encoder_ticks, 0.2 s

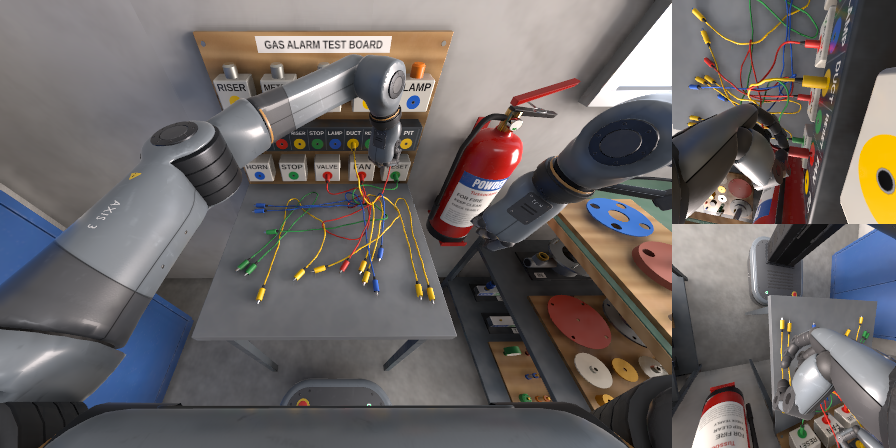R joints 80 121 -75 130 -68 68 69, 405 -308 955, 63 -29 -72, -44 63 -64, 7, tips 17 30 107, 25 63 109, 6 44 75, -13 40 67. L joints 92 17 -67 46 -89 75 2, 667 -155 944, 57 -62 -54, 43 -34 84, 0, tips 16 -41 108, 25 -56 109, 6 -44 68, -13 -41 61. Torso joints 530. Base. Head 0 50. Camera 127 0 1281, 65 0 -76, 0 -100 0
2959,3421,1190,3532,1271,2825,2830,7,17,30,107,25,63,109,6,44,75,-13,40,67,3093,2243,1283,2569,1032,2901,2071,0,16,-41,108,25,-56,109,6,-44,68,-13,-41,61,530,0,0,2048,2047,2614

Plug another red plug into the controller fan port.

2958,3418,1190,3529,1270,2825,2831,7,17,29,108,25,63,109,6,44,74,-13,40,67,3094,2235,1283,2545,1033,2900,2056,0,19,-49,103,24,-47,104,6,-44,67,-13,-41,61,530,0,0,2048,2047,2614
